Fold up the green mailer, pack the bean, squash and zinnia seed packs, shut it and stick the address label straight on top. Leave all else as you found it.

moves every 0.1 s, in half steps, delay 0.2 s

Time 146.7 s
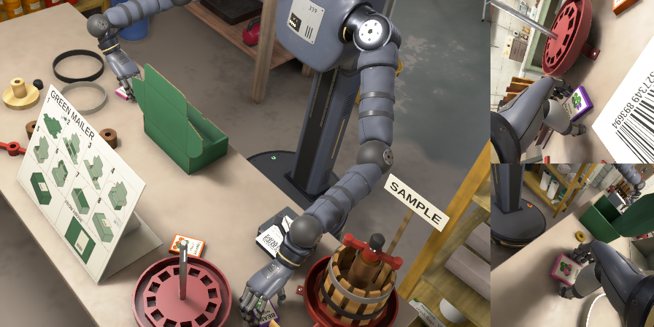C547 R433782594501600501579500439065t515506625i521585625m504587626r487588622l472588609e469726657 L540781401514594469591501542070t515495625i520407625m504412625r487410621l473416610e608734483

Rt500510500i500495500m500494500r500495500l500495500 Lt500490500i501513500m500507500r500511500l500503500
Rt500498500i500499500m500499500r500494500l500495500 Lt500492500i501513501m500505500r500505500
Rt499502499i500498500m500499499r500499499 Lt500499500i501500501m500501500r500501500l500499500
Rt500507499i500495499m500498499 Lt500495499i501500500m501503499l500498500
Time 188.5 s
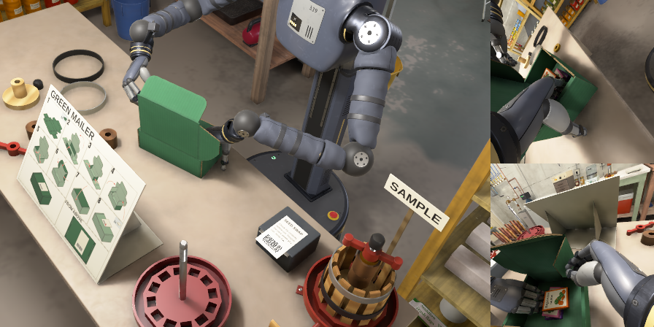C547 R458748539558559443430500429000t515544623i521553625m504551625r488551622l473553609e477740655 L505781521488598485568497427086t515503625i521399624m504404625r488404622l472403606e600747494

Rt501499500i501499500m499500500 Li502509502
Rt500497500i500500501 Li502510502
R486502501501494498500t500497500i500501500m500501500r500502500l500502500 Li502511502
R454502508503482500500t500489501i501510501m500508501r499509501l498510501 Li502511502
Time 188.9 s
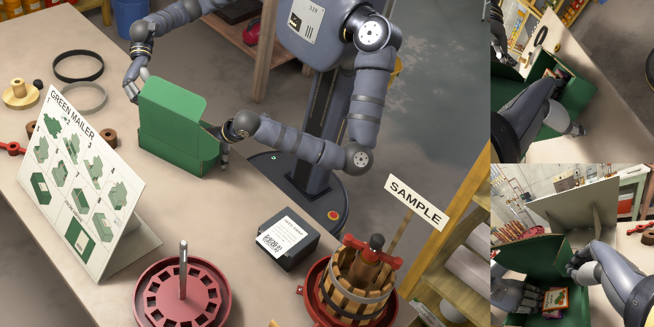C547 R458748539558559443430500429000t515545622i522553625m504551625r488551622l473553609e477740655 L504781521488598485568497427086t515503625i521400624m504404625r488404622l472403606e600747494

R429500505502472501500t500477502i501519501m499518502r499520501l498519501 Li502512502
R427494487499466502500t500473502i500520501m500521501r500523501l499521500 Li502513502
R447492476500470500500t500480500i499517499m501515499r501515499l501515500
R476494482502484501500i499510499m501513499r501509499l501510499 Li502513502
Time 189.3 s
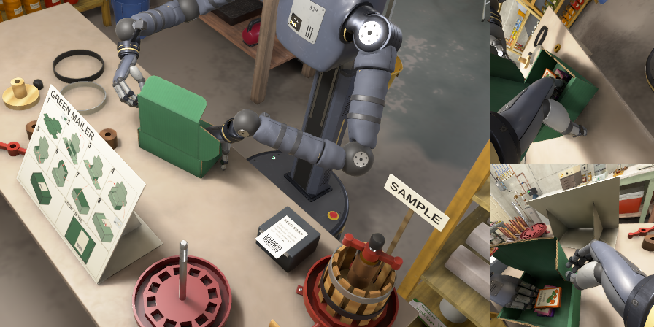C547 R450748540564560451439501421011t514534624i522562626m503558626r487560622l471562610e474737650 L504781521488598485568497427085t515503625i521401625m504404625r488404622l472403606e600747494

Rt500497500r500506499l501507499
R497502500m500505500l501504499 Li502514502
Ri499500500 Li502515502
Rt501501500 Li502515502
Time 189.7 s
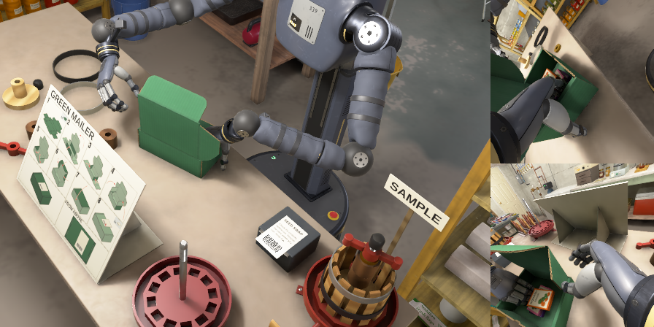C547 R443746538570560461451500413049t514514624i521579626m504578625r488577622l472579610e470732638 L504781521488598486568498427085t515503625i521401625m504404625r488404622l472403606e600747494

R505506491500498500500 Li502515502
R518510479498490499500 Li502516502
R530512468500482497500
R537508469500476497500 Li502516502
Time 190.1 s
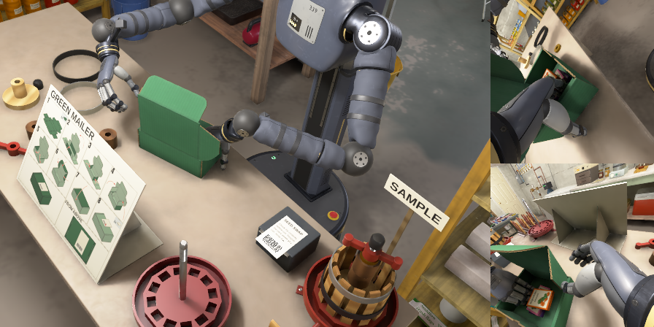C547 R444746537570560461451500413049t515515624i521579626m504579625r488579621l473581609e471733638 L504781521488598485568497427085t515503625i521402625m504404625r488404622l472403606e600747494

R539504473500472500500t500502500i500499500r500498500l500499500 Li502516502
R539502473500472500500t500507500i500496500m500498500 Li502517502
R533500473500476500500t501514498i500493499m500496499r500496500l500496500
R524502475t502524495i500488498m500493499 Li502517502
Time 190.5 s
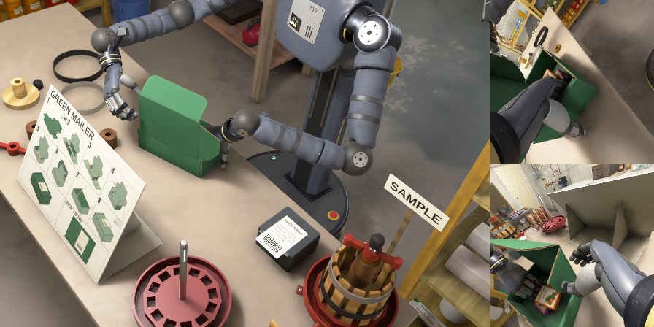C547 R451748532576559473466500406049t515515624i521579626m504579625r488579621l473581609e471732629 L504781521488598485568497427084t515503625i521402625m504404625r488404622l472403606e600747494

R517502480t502519496i500490498m500494499r500494500l500494500 Li502517502
R513502482i500490498m500494499r500494500l500494500
R507502485500502500500t501509498i500489498m500495499r500493500l500493500
R503502487500508500500t501509498i500488498m500495500r500495500l500495500e498504511 Li502511501
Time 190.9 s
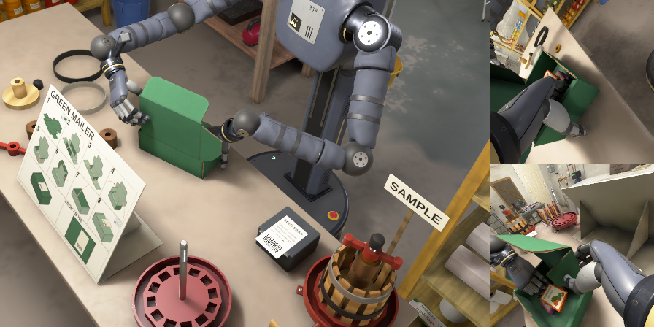C547 R457748528579559481476500403026t515531622i520571625m504573624r488575622l473576609e472730623 L504781521488598486568498427082t515503625i521407626m504404625r488404622l472403606e600747494

R501502490500514500500t501512497i500489498m500496500r500496500l500496500 Li502509501
R500502494500516500500t501514496i500490498m500496500r500496500l500496500 Li502508500
R500502494500514500500t501515495i500490498m500496499r500496500l500496500 Li502507500
R500502494501514498500t501514495i500490498m500495499r500496500l500496500 Li502506500
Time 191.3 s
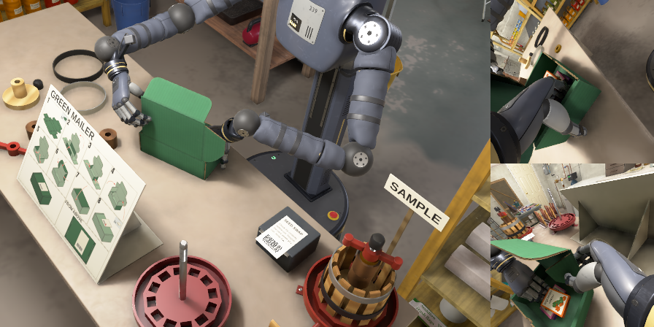C547 R458748525577559477471500404017t516534622i520565624m504567624r488567622l473569609e472732624 L504780521488598486568498427081t515503625i521409626m504404625r488404622l472403606e600747494

R500502494501514498500t500514495i500489497m500495499r500497500l500497500 Li502505501
R500500497500514500500t500513495i500489497m500496500r500497500l500497500 Li502505501
R500500497500512500500m500497500r500497500l500497500 Li502504501
Rt501514494i500490497m500496499 Li502504501
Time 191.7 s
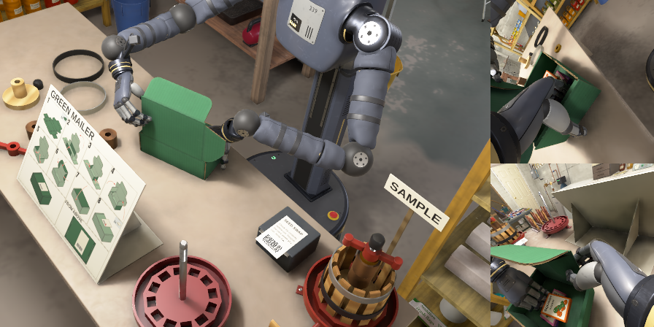C547 R459748524574559468461500408004t516541621i520559623m504561623r488563622l473565609e472734629 L504781521488598485568498427081t515503625i521408626m504404625r488404622l472403606e600747494

R500502497500502500500 Li502503501
Rt500511495i500492497m500498499 Li502502501
Li502501501
Rt501514494i500490497m501497499r500499500 Li502501500
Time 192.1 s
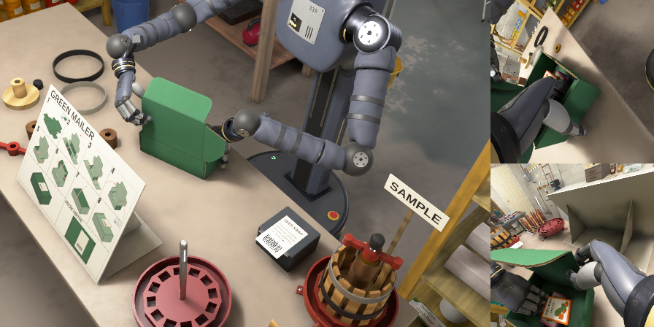C547 R459748524572559464455500411002t516542621i520558623m504559623r488560622l473562609e473735631 L504781521488598485568497427082t515503625i521408626m504404625r488404622l472403606e600747494

Rt501515493i500489496m501496498 Li502500500
Rt501517493i500487496m500494498r500498500l500499500 Li502500500
Rm500493498r500496500l500497500 Li502499500
Rr500495498
Rt501519492i499487495r501494498l500497500 Li502498500
R500502497500500500500m500493497 L505508497
R497504497 L507486492i502498500
L510448495i502499500
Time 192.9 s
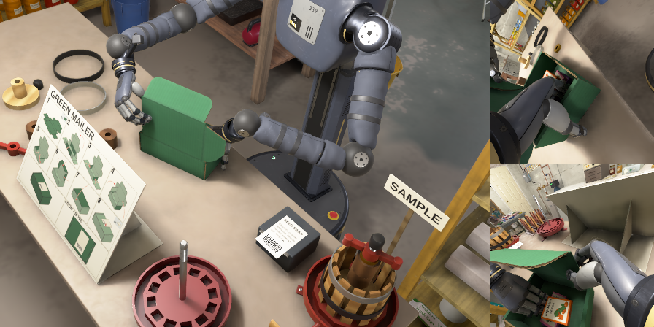C547 R458748524572559464455500411001t515541622i521557624m504558623r487558622l473559609e473735631 L504781521488598485568497427082t515503625i521407625m504404625r488404622l472403606e600747494

L513408498t500499500i499502500m500502500r500502500l500499500
L519396508501500498500t500490500i498511500m500511500r500511500l500506503
L523402517503496500500t500489500i498512500m500512500r500512500l500508503
R499504504502502501500t500520491i500486495m501492496r500496498l500499500 L529424515508486499500t500490500i499511500m500512500r500512500l500511503
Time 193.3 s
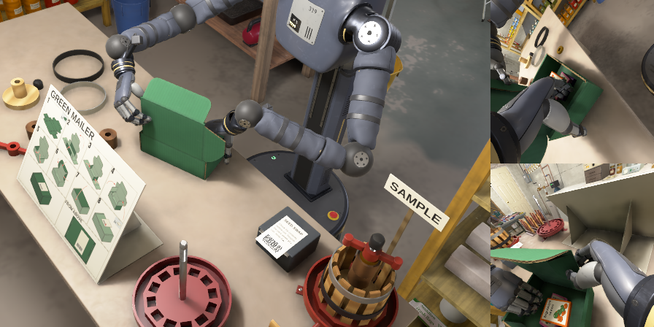C547 R458748524572559463455500411001t516541622i520557624m504557623r488557622l473558609e473735631 L507770520491598483568494427083t515502625i523405626m504404625r488404622l472403606e599743491

R499504507502506501500 L534448506517476502500t500490500i500511500m500512500r500512500l500512501
R498504514500508500500 L535462496520472504500t500490500i500512500m500512500r500512500
R499504520500512500500 L533466489522472505500t500491500i500512500m500512500r500511500
R498502527503516500500 L527466484523470504500t500491500i500506500m500505500r500505500l499506499
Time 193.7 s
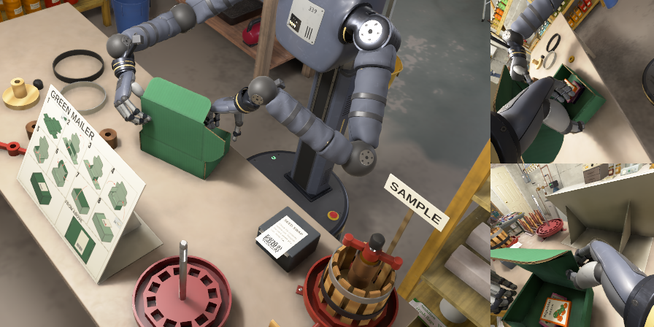C547 R458748524571559462454500411001t516541622i521556624m504557623r488557622l473557609e473736632 L513753522492599489575499434056t515490625i521419626m504419625r488419622l473417611e601739487

R497502531503518500500 L521466479521470503500t500500499m500501500r500503500l500507499
R497504534500518500500 L516466472521470503500t501490498i500507499m500504499
R500504534500518500500 L513468469521470503500t500495500i500502500m500502500
R500504534500518500500 L507468467521470503500t501490499i500505499m500503499
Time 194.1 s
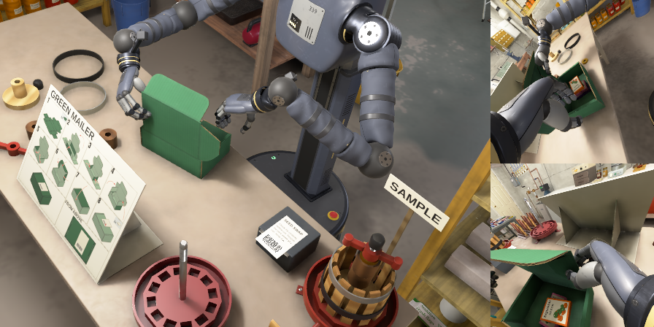C547 R457748529567559455444500417001t516541622i521556624m505557623r488557622l473557609e474738641 L519746520489599503588511453036t515480625i521430626m504429625r488429622l472426609e611739486

R500502531500518500500 L504466464521472503500t500502501i500498500m500499500
R499502526502514501500 L500468463523472501500t500501500i500498500
R502504520503510500500t499520492i499488495m500491496 L497472463523470501500
R501506511501506498500 L493474462523470501500
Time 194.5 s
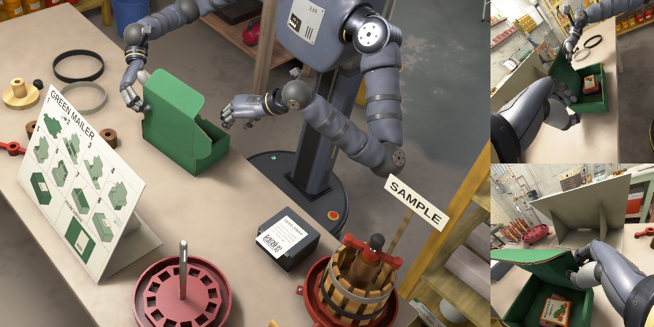C547 R457748536560559446434500425001t516541622i521556624m505557623r488557621l473557609e475739652 L521738513484597516595519476025t516473624i521434625m504432625r488430622l473428609e618737486

R499508504 L493474462520470501500e502504504
R499512502 L490476465521470500500
R499514502 L488480468523472501500
L485484469523472501500
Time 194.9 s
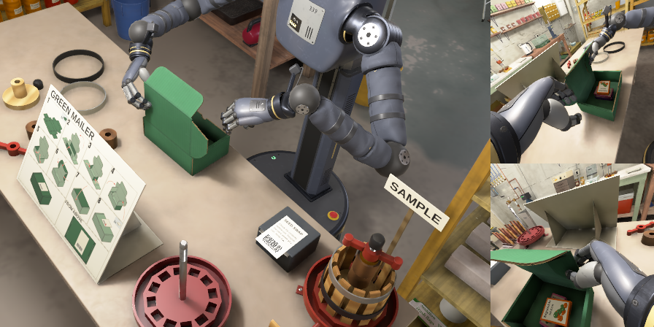C547 R457748538558559443430500429001t516541623i521556624m504557624r488557621l473557609e476739656 L520732505478593528597522502029t515475624i521432625m504431625r488430622l473428609e620737486

R500514500 L484486470521470500500
L479490472521470500500
Rt497520491m500491495 L478492476521472500500
L476498479523472498500
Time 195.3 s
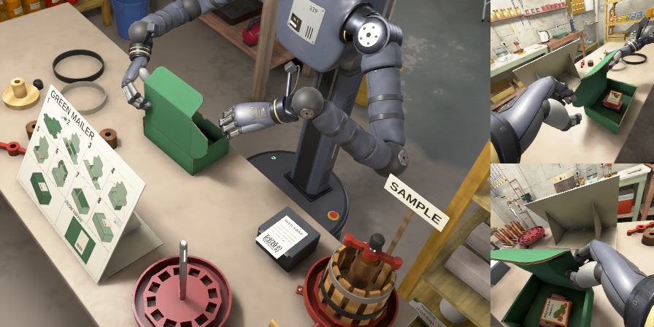C547 R457748538558558443430499429001t516541623i521556624m504557624r488557621l473557609e476739656 L517728499470587538594520527029t515475624i521432625m504431625r488430622l473428609e619738486

L474504481524472500500
L470510482524472500500
Rm501490494 L468514485523472498500
L469514484523472498500
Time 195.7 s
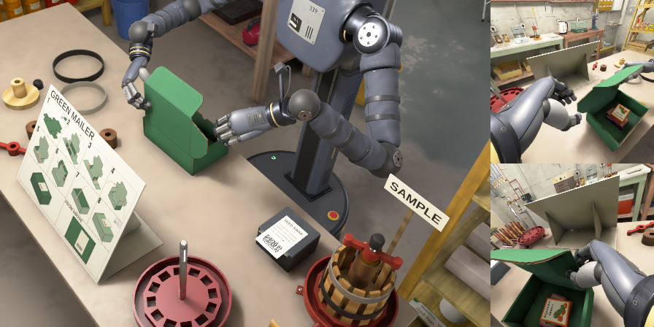C547 R457748538558558443430499429001t516541623i521556624m503557623r488557621l473557609e476739656 L512726495461580546586514549029t515475624i521432625m504431625r488430622l473428609e616740488

L472512481523472498500
L480508486515480497500
hold
hold
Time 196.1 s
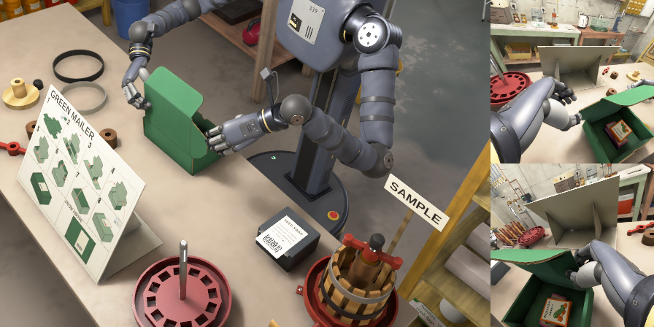C547 R457748538558558443430499429001t516541623i521556624m504557623r488557621l473557609e476739656 L505728491452572550574503568029t515475624i521432625m504431625r488430622l473428609e611743490

hold
Rt496519491r501496498
hold
L497502500
L494502500
hold
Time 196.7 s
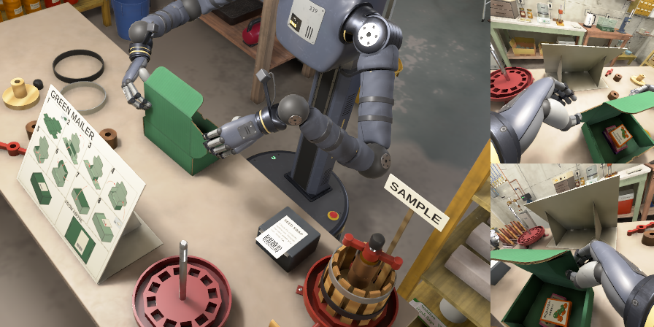C547 R457748538558558443430499429001t516541623i521556624m504556623r488557621l473557609e476739656 L504729490450571550571501570029t515475624i521432625m504431625r488430622l473428609e610744491

hold
Rt496519492m501489494
Lt500499500i500502500m500502500r500503500l500502500
L489516509502500501500t500496500i500504500m500504500r500505500l500505500
L480534523t500499500i500501500m500501500
L474544530501498498500t500494499i500503499m500501500
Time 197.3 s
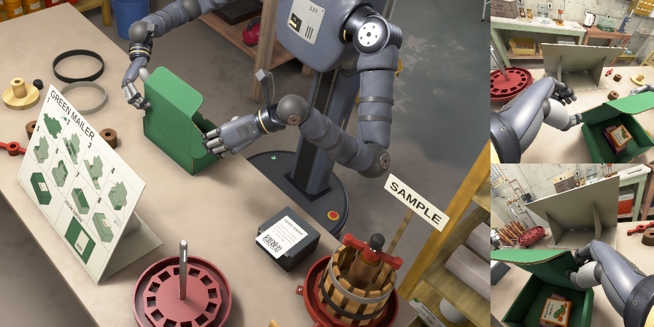C547 R457748538558558443430499429001t516540623i521556624m504556623r488557621l473557609e476739656 L504729491450571550571501570029t515475624i521432625m504431625r488431622l473429609e610744491

L472542529t499500500i500501500m500501500
L482530518500498500500t500495499i500503500
L492514506t501486496i500508498m500504499
Lt500501500i500500501m500501500
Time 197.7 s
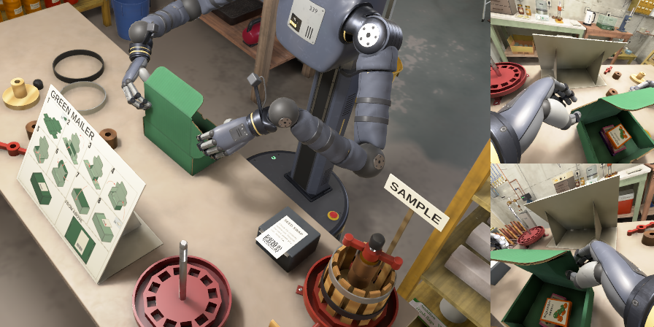C547 R457748538558558443430499429001t516540623i521556624m504556623r488557621l473557609e476739656 L499737496450571550571500571021t515471624i521435625m504433625r488435622l473433609e608748495

Lt500499500i500501500m500501500r500505500l500505500
Ri499489496m501489493 Lt499507503i500498501m500500501r500502500l500501500
Lt500501501i500504500m500504500r500505500l500504500
Lt500499501m500504500r500505500l500504500
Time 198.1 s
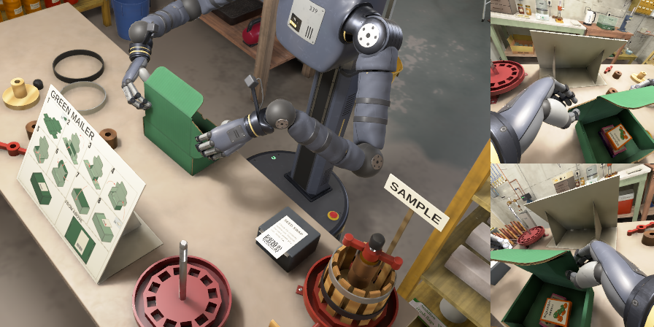C547 R457748538558558443430499429001t516540623i521556624m504556623r488557621l473557609e476739656 L498738497449570550570500571015t515467623i521438625m504436625r488436622l473434609e608749496

Lt500496500i500504500m500505500
Li500505500m500504500r500505500l500504500
Lt500496500i500505500m500504500r500505500l500504500
Lt500496500i500505500m500505500r500505500l500504500
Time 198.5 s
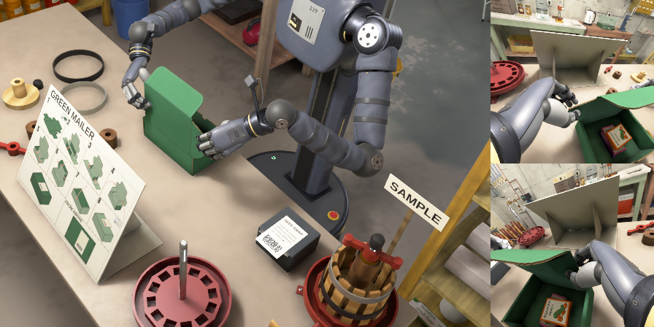C547 R457748538558558443430499429001t516540623i521556624m505556623r488557621l473557609e476739656 L498738497449570550570500571011t515467624i521442625m504440625r488442622l473439609e608749496

Lt500496500i500505500m500504500r500504500l500504500
Lt500496500m500505500l500504500
Lt500498499i500502499m500501500r500503500l500505500
Lt501487495i499508496m500502498r500503500l500505500
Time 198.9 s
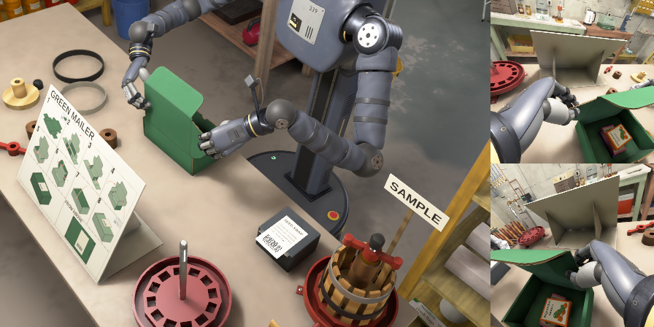C547 R457748538558558443430500429001t516540623i521556624m505556623r488557621l473557609e476739656 L498738497449570550570500571002t515463624i521446626m504445625r488448622l473444609e608749496

Lt503476489i499513494m500505497
Lt504471486i498516492m500507496
hold
Lt503473487i497517492r500502499
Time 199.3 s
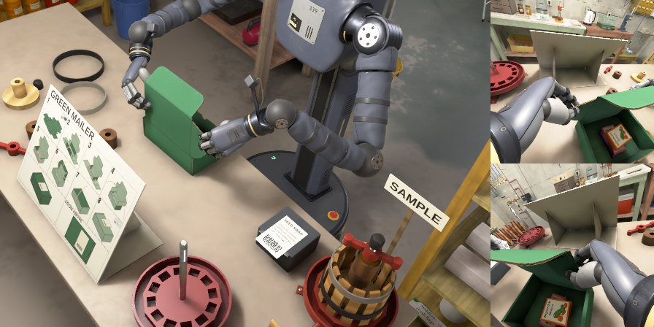C547 R457748538558558443430500429001t516540623i521556624m505556623r488557621l473557609e476739656 L498738497450571550570500571000t515461623i521448625m504447625r488451622l473449609e608749496

hold
Lr501505497
L498502499r501506497
hold
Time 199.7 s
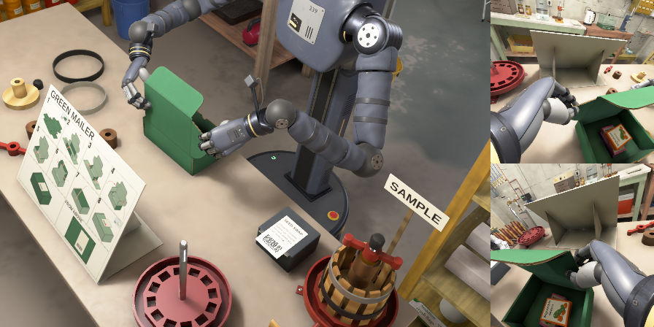C547 R457748538558558443430500429001t516540623i521556624m505556623r488557621l473557609e476739656 L498738497449570550570500571000t515460623i518448625m503447624r487450622l473450609e608749496

L503502503501490498500
L509504511501478498500
L513504516501472498500
L511504518501468498500
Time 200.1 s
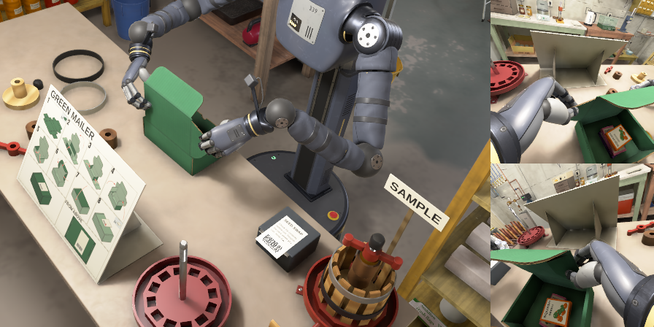C547 R457748538558558443430499429001t516540623i521556625m505556623r488557621l473557609e476739656 L498738498448570548568500573000t514460623i517448625m503447624r487451622l473450609e608750496

L510504516501470498500
L505504515501476498500
L504504514501478498500
L503504515501480498500
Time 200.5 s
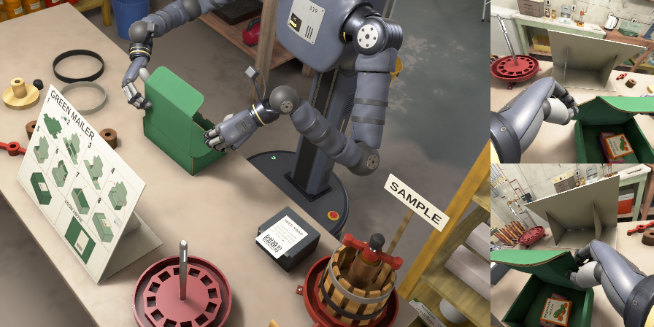C547 R457748538558558443430500429001t516540623i521556624m505556623r488557621l473557609e476739656 L501738501438570536551500586000t514460623i517448625m503447624r487451622l473450609e607754502

L500504516501480498500
L500504516501478498500
L498504517501478498500
L497504519501478498500i502518492m501506497
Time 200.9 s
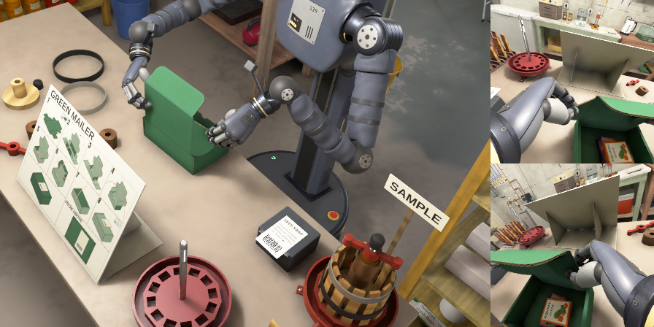C547 R457748538558558443430500428001t516540623i521556624m505556623r488557621l473557609e476739656 L502738503433570525536500593000t514460623i517448625m503447624r487451622l473450609e604758507

L496504520501478498500
L493504520501480498500
L490502521501480498500t502474487i497516493r501504498
L490502521500480497500
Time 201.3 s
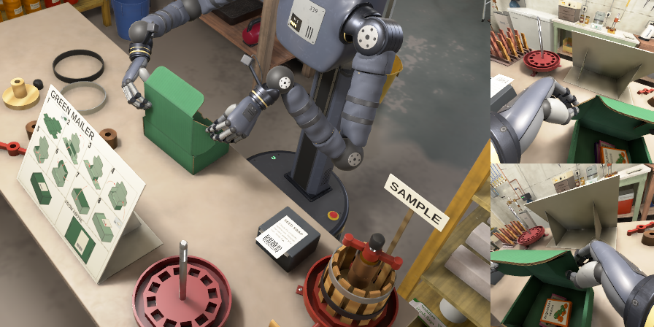C547 R457748538558558443430500429001t516540623i521556624m505556623r488557621l473557609e476739656 L503738505430570513519500598000t516460623i523447626m504447624r487452621l473450609e599760512

L488502524498488499500
L484502528500498500500t498477490i491513494m501504498
R504514495503500500500 L481504528t498490496i495505498m500501499
L479504527t499500500i501501500m500499500r500499500
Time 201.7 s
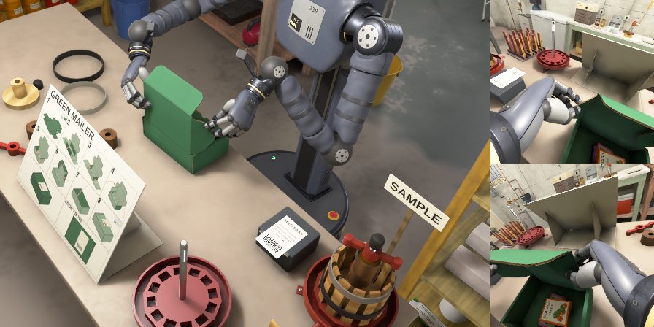C547 R457748539558559443430499429001t515540623i521556624m505556623r488557621l473557609e476739656 L503738508429571503504500600000t519460624i529448626m504448624r488456620l473450609e593762517

L487506531t501502500i504501499m499497500r500497500l500498500
R504514498 L495508540t499498499m500498501r500499500l500499500
Ri499491496 L490510542t496497499i501501499m500498501r500498500l500498500
L479508537t493500499i502494500m500495501r499491501l500492500
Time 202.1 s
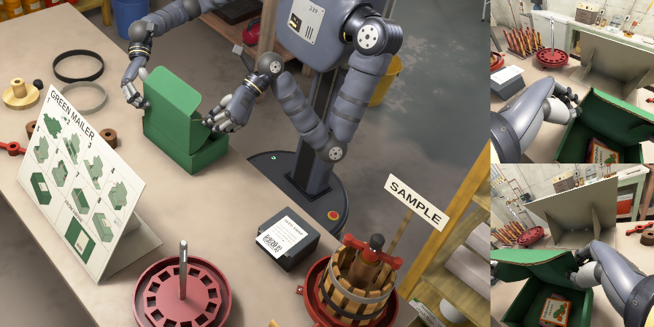C547 R457748539557559443430500429001t515540623i521556624m505556623r488557621l473557609e476739656 L501738513429570502503500600004t523465625i527445627m504448623r488455619l473450609e590763520

L470510532t491506499i500489500m500489501r499484502l499486500e479498509
L465510528t489507499i495489499r500487501l499489500e480496504
L466512518t487507498i494496497m500493500r500491501l500492500
L475508508t496501499i492500497m500497500r500494501l500495500
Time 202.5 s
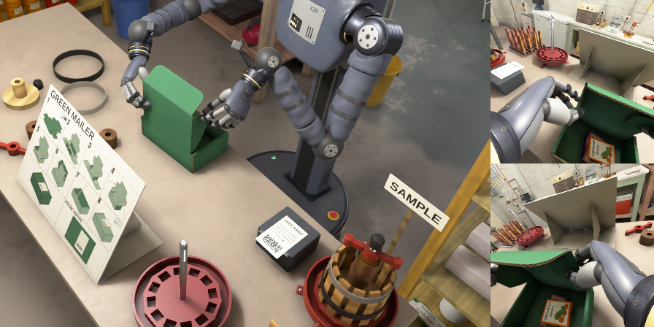C547 R456748539557559443430499429001t515540623i521556624m505556623r488557621l473557609e476739656 L499739519429570502502500600016t524469625i529434627m504442625r487446620l473442609e587763524

L504504483500512500500t499501500i495498498m500495500r500492501l500493500
L536498457500526500500t502503501i495496499m500494500r500491500l500492500
L547498448502532501500t501508501i497489500m500490501r500490500l500489500
L538502453502534504500i500493501m500492500r500492500e589486442
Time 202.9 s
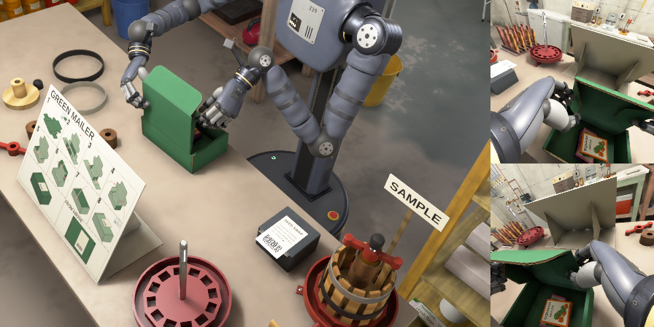C547 R456748539557559443430499429001t515541623i521556624m505557623r488557621l473557609e476739656 L496741521429571505507500600027t514474623i520431623m504434625r488435622l473432609e587763523

L526506457502534504500i503497502
L518508457502532504500t500503500r500497500
L511510459502532504500t500504500i502500501m500497500r500496500l500497500
L504510461503532505500i501499500
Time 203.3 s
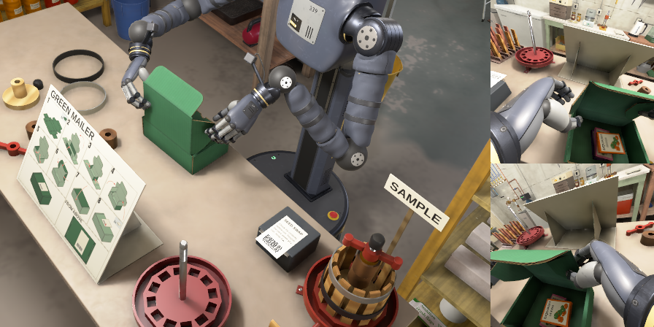C547 R457748539557559443430499429001t515541623i521556624m505556623r488557621l473557609e476739656 L504741512432569523532500595044t515482624i519422624m504424625r488424622l473421609e605760511

L496510465505532507500
Rt498519492 L489512467506532508500
L483512467506530508500
L480512467506530508500
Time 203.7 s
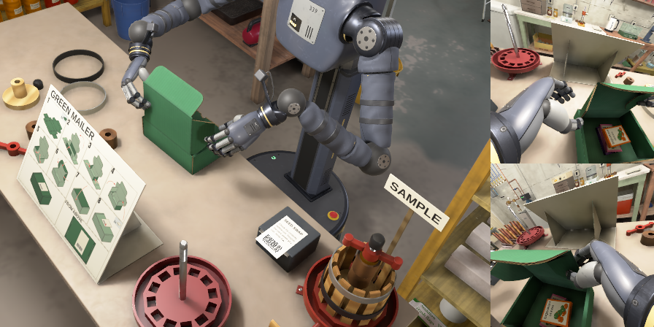C547 R457748539557559443430499429001t515541623i521556624m505556623r488557621l473557609e476739656 L505743505437567540554500584049t514485624i521422625m504421625r488421622l473419609e618754503

L485508477505520507500
hold
hold
hold
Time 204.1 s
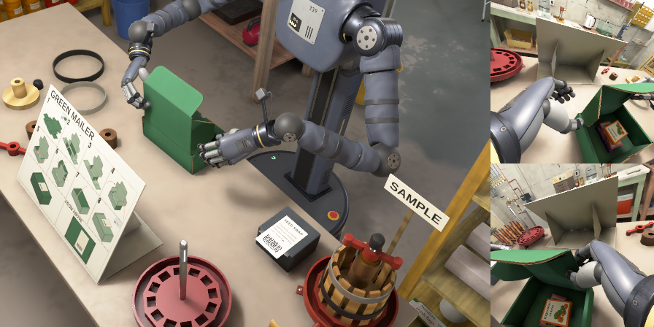C547 R457748539557559443430499429001t515541623i521556624m505556623r488557621l473557609e476739656 L502745499444562555570500571049t514485624i521421625m504421625r488421622l473419609e620749497

L493504502
L473514513503504503500
L454522529505510504500
L449516541503520503500
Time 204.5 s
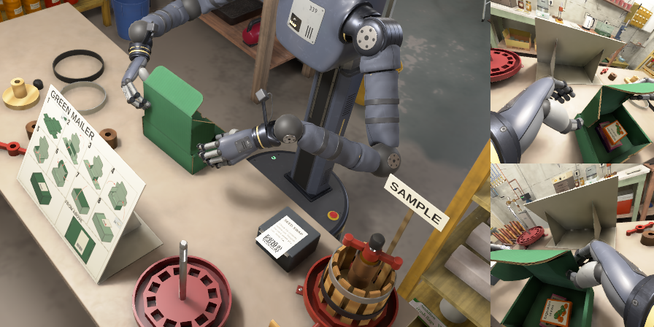C547 R457748539557559443430499429001t515541623i521556624m505556623r488557621l473557609e476739656 L502745499444561556570500571049t514485624i521421625m504421625r488421622l473419609e620749497

L455504543502530501500t501498500r500502500l500502500
L462500536500532500500t501493499i500503500m500501500
L465500528500528500500t502488499i500505500m500502500r500504500l500504500
L470500519500516500500t502480496i500510499m500505499
